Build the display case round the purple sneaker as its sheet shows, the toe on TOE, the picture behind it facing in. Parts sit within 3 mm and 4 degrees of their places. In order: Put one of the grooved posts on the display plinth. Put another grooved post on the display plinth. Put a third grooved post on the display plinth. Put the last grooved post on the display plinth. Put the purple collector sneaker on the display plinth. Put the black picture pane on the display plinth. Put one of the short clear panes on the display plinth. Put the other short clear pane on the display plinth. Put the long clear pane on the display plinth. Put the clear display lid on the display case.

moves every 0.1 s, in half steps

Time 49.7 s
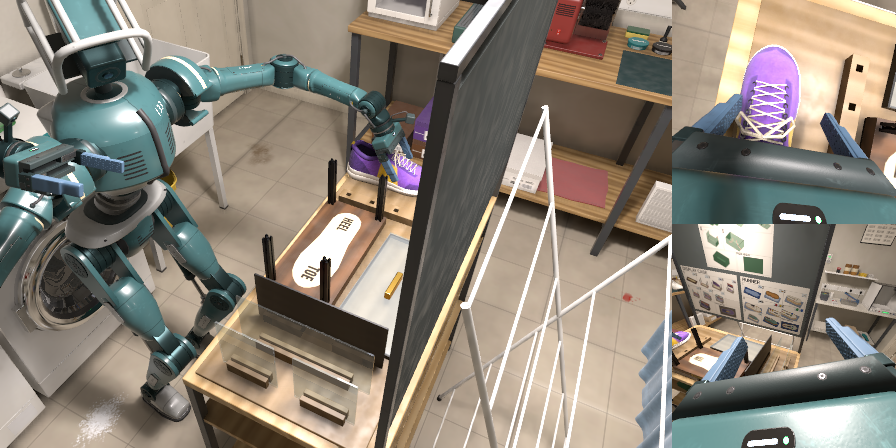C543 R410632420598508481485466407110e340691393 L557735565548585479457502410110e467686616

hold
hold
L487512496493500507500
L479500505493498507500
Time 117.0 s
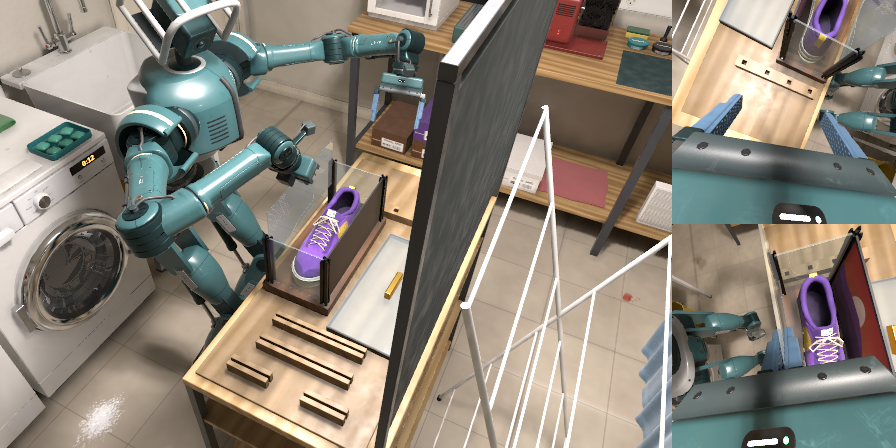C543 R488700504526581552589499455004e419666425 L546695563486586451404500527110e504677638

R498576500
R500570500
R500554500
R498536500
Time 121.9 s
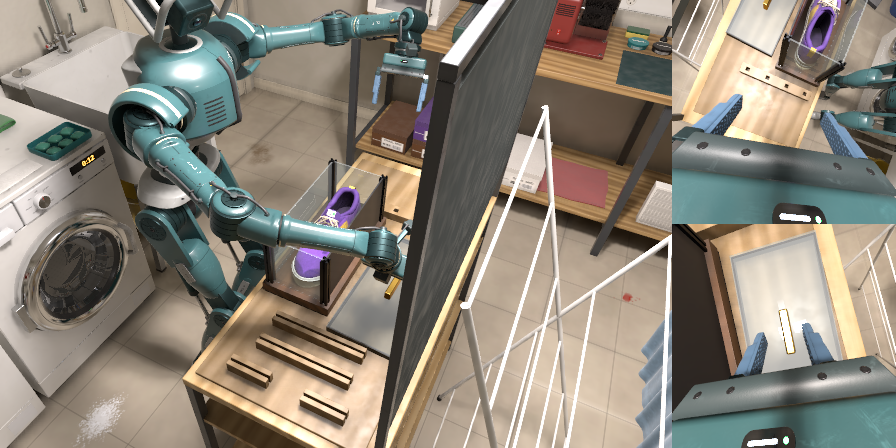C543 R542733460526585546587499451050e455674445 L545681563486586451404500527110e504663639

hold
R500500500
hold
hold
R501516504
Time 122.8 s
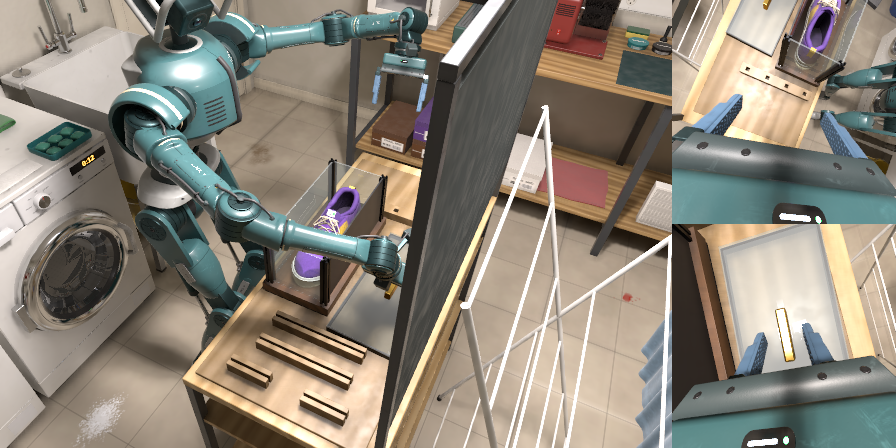C543 R543742461526585545587499451050e457679449 L546681563486586451404500527110e504663639

R503532508
R503518504
R500510500
hold
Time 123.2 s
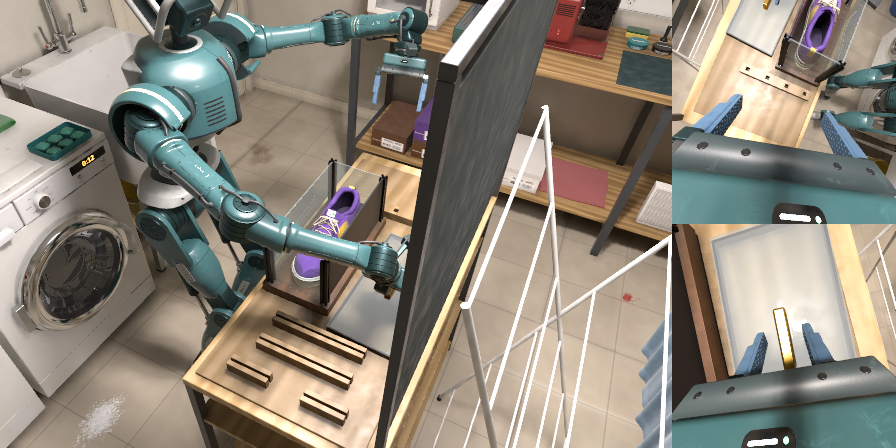C543 R544746462526585545587499451050e458681451 L545681563486586451404500527110e504663639

R500500500
hold
hold
R500500500498500500460
R500500500498500500460
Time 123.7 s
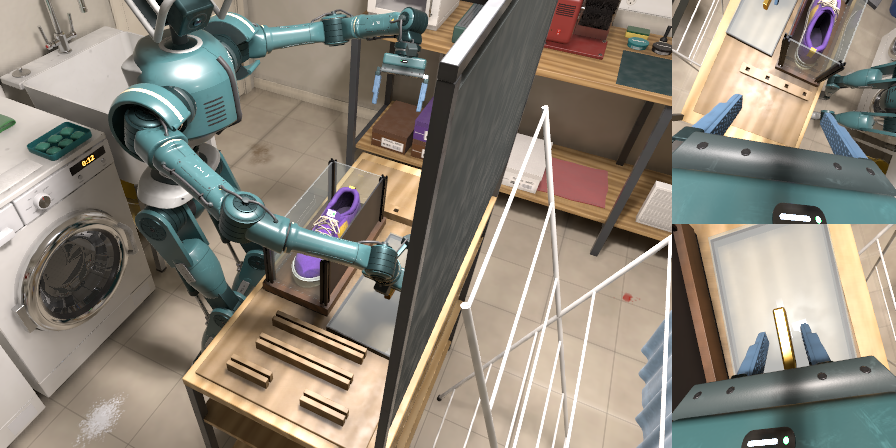C543 R544746462526586545587499451041e458681451 L545681563486586451404500527110e504663639

R500500500500500500460
R500500498500500500464
hold
hold
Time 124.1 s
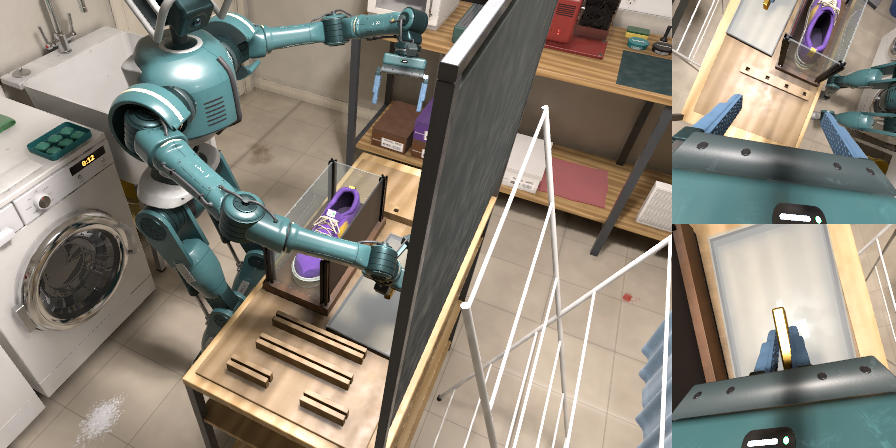C543 R544746462526586544587499451016e458681451 L545681563486586451404500527110e504663639

hold
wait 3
R500478500
R500450500
R502414500
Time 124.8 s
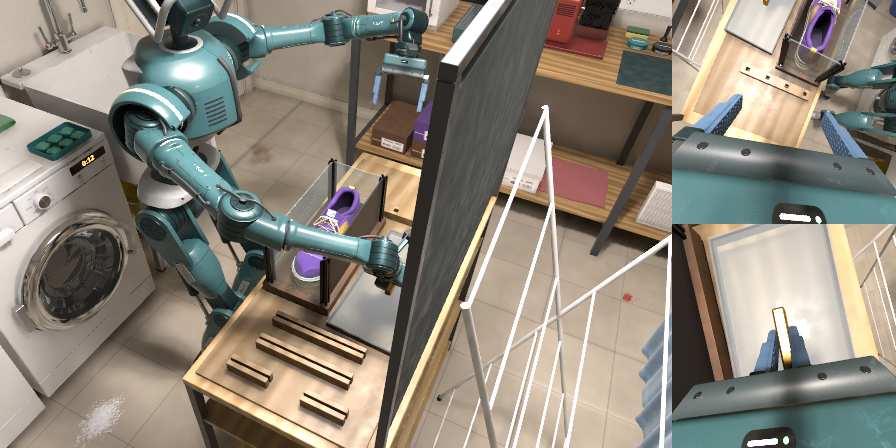C543 R544740462526586544587499451015e457679449 L546681563486586451404499527110e504663639

R500394500e488442475
R500382500e491438479
R500382500e494442485
R500384502e495448491
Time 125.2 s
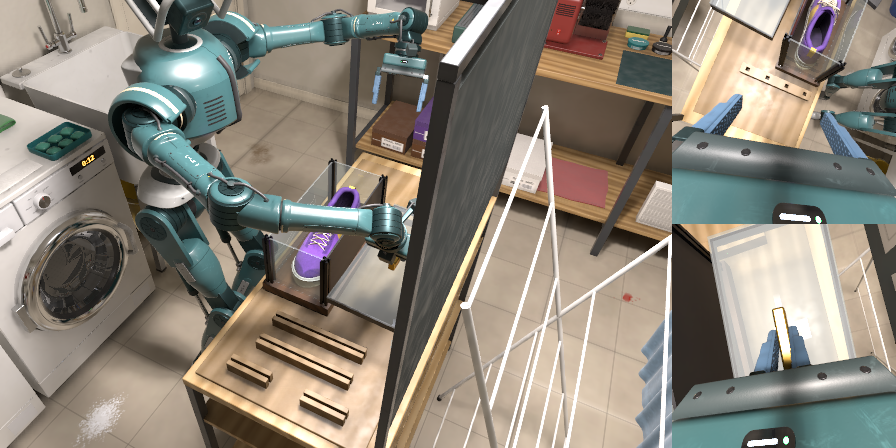C543 R544717462526586544587499451015e455667445 L546681563486586451404499527110e504663639

R500384500e499450496
R495384505e493448495
R484392513e486448490
R457420535
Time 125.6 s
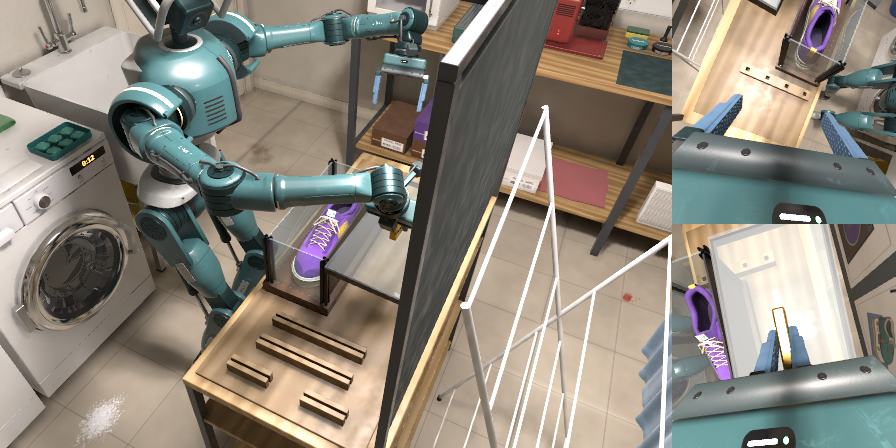C543 R541694464526586544587499451015e453656443 L546681563486586451404499527110e504663639

R429452553502498500500
R413480565502496500500
R409492568
R410496572500496502500
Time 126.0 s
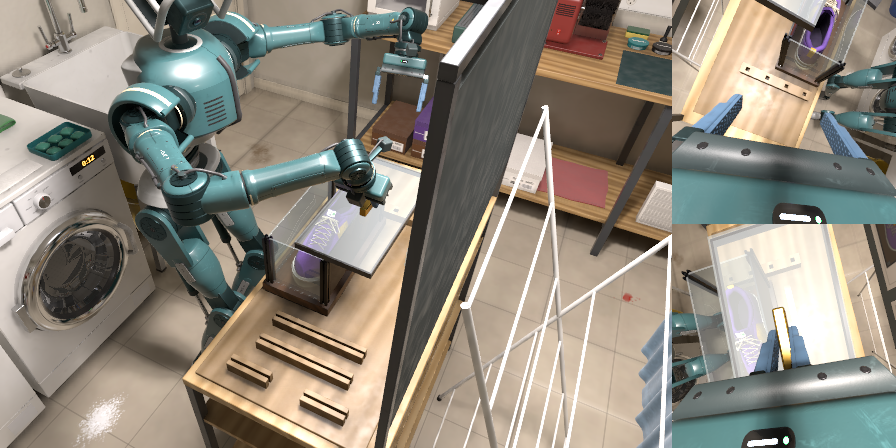C543 R524691478526586545588499452015e440653434 L546681563486586451404499527110e504663639

R409498570500496502500
R411504568502496500500e450496477
R418510563502496500500e461498483
R442518545e472502488
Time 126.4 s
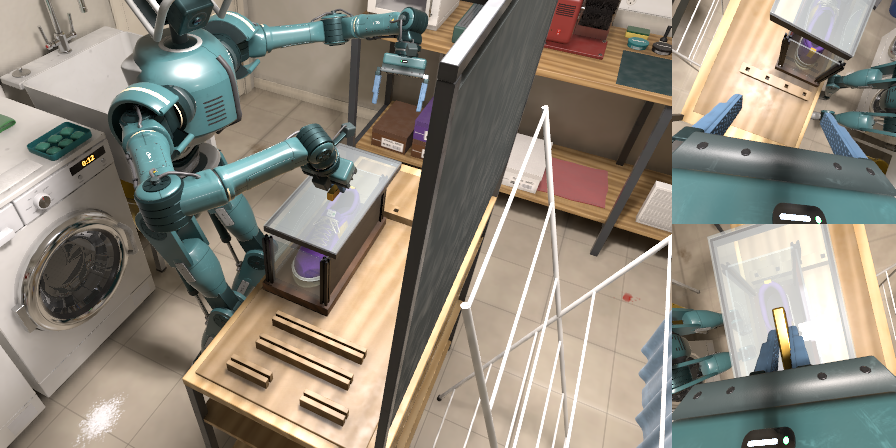C543 R506692491525586545589499454015e430653429 L545681563486586451404500527110e504663639

R466524527
R485518510
R494510503
R500502500
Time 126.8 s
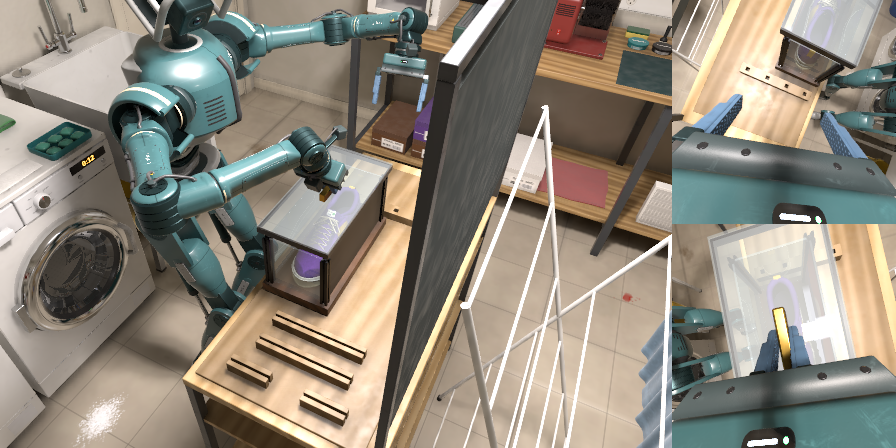C543 R504696493524586546589499454015e428654428 L546681563486586451404500527110e504663639

R500502500
hold
hold
hold
R500500500
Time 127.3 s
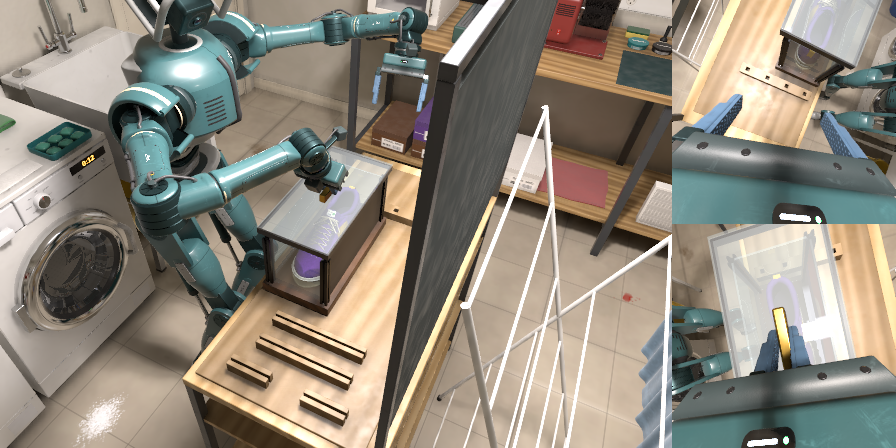C543 R504696493524586546589499454015e428654428 L546681563486586451404500527110e504663639

R500504500
R500508500500498498500
R500510500
R500510500
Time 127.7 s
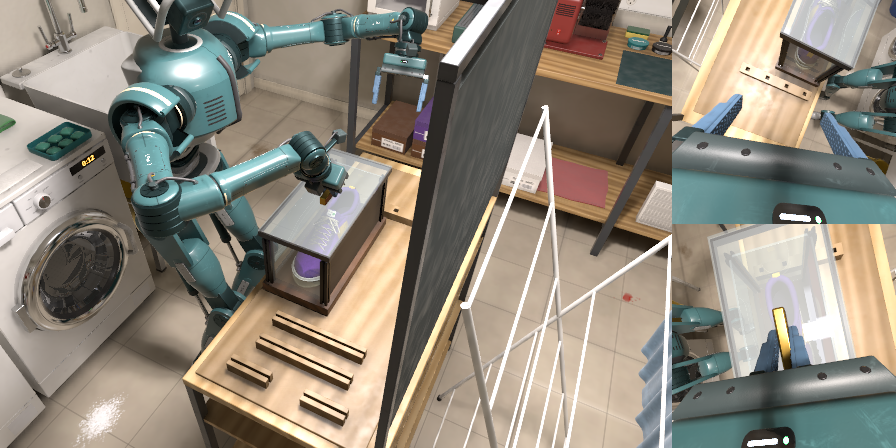C543 R504699493524586546589498455015e428655428 L546681563486586451404500527110e504663639

R498510500
R498508500
R500508500
R500508500
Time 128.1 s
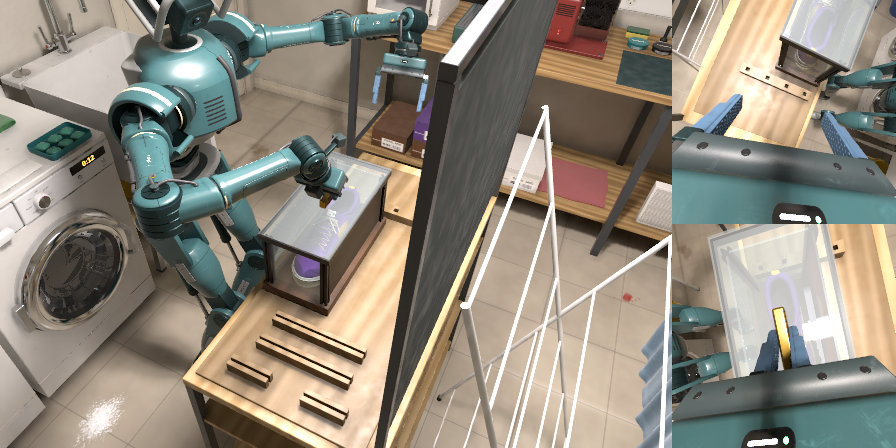C543 R504701493524586546589499455015e428656428 L546681563486586451404500527110e504663639

R500508500
R500508500
R500510500
R498510500
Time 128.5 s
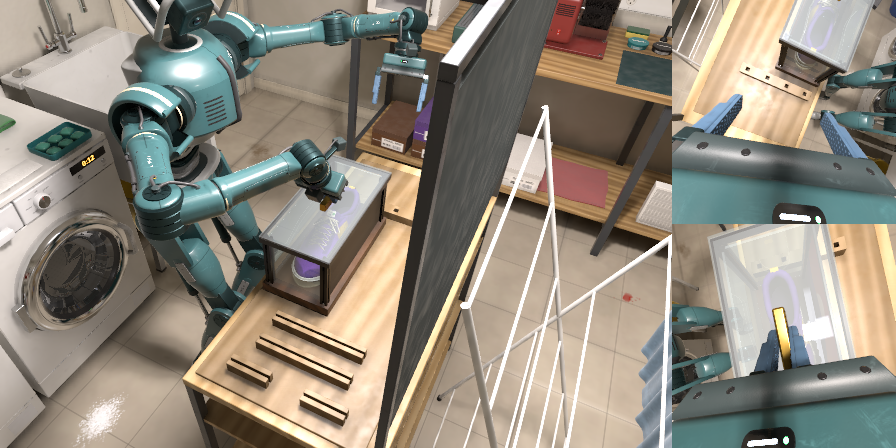C543 R504704493524586546589499455015e428657428 L546681563486586451404500527110e504663639

R498508500
hold
hold
R500502500500500500514
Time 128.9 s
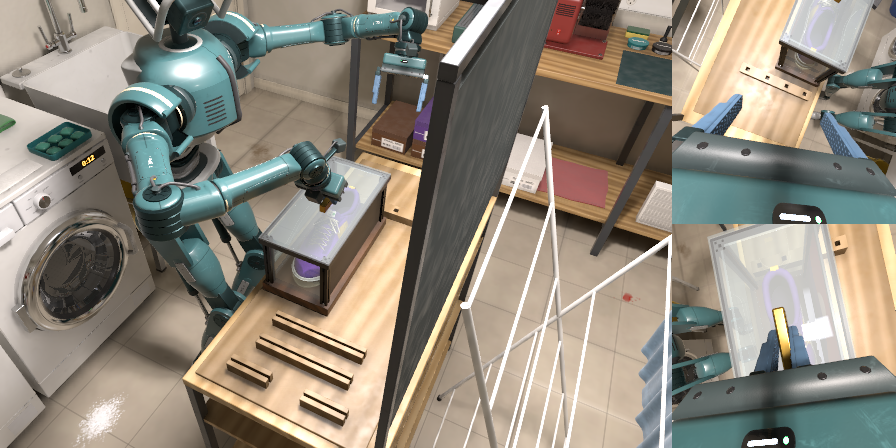C543 R504704493524586546589499455015e428657427 L545681563486586451404500527110e504663639

hold
hold
hold
hold
hold
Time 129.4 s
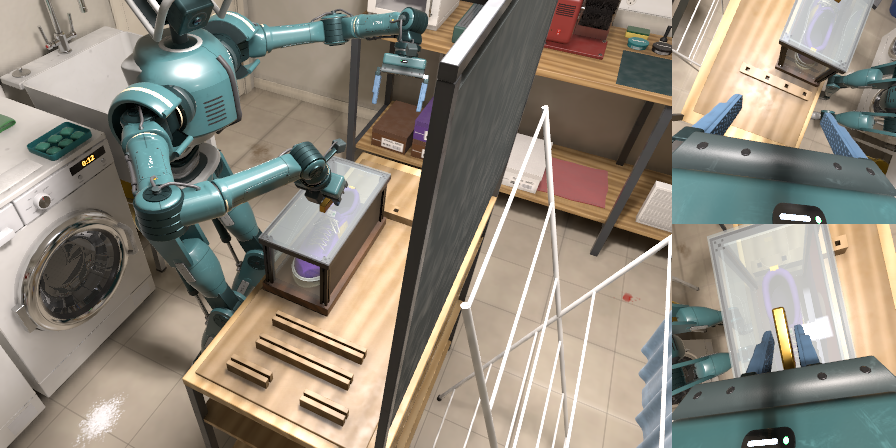C543 R504705493524586546589499455029e428657427 L545681563486586451404500527110e504663639

R499482496500500500520
R497462490
R491438481
R486426472
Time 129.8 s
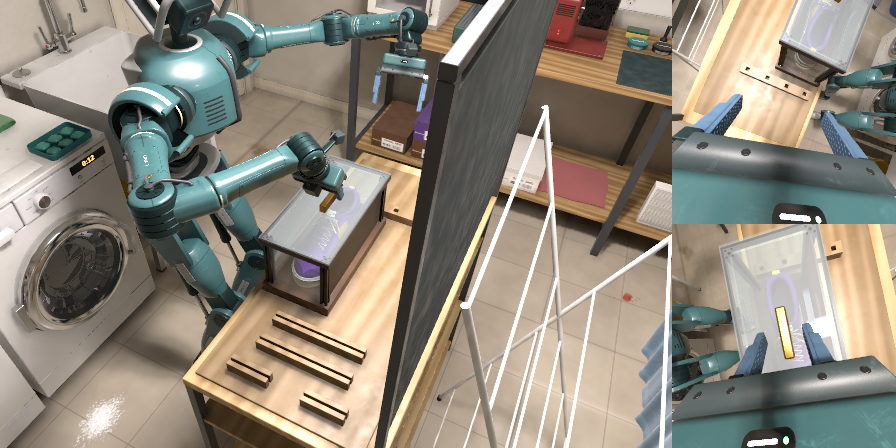C543 R502695491524585546589499455049e426655427 L546681563486586451404500527110e504663639

R479422457
R472428446
R469440438e454486491
R471450440e456488492
